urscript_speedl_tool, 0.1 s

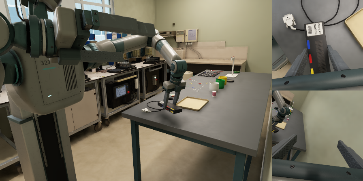R -11 13 420, 84 13 53, 53 -42 -73, 128. L 186 397 1019, -13 95 28, 90 0 44, 60. Camera 465, -1 28 96, 100 5 0

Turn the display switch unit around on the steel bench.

speedl(in_tool([0.000, 0.000, 0.000, 0.00, 0.00, 0.00]), a=5) # right
rq_move(0) # right
speedl(in_tool([-0.004, -0.015, -0.002, 0.23, 0.00, -0.67]), a=5) # left
rq_move(156) # left
